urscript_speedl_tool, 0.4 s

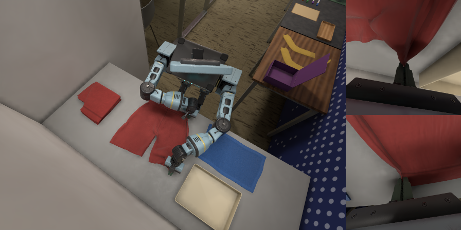R 165 1112 508, 1 100 1, -90 0 44, 3. L 25 1073 87, -22 87 -45, 89 0 -46, 2. Base. Camera 1907, 3 90 43, 100 -4 0

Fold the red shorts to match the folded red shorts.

speedl(in_tool([0.000, 0.000, 0.000, 0.00, 0.00, 0.00]), a=5) # right
rq_move(247) # right
speedl(in_tool([-0.023, 0.007, 0.011, -0.01, -0.07, 0.01]), a=5) # left
rq_move(247) # left
set_base([0.000, 0.000, 0.000])
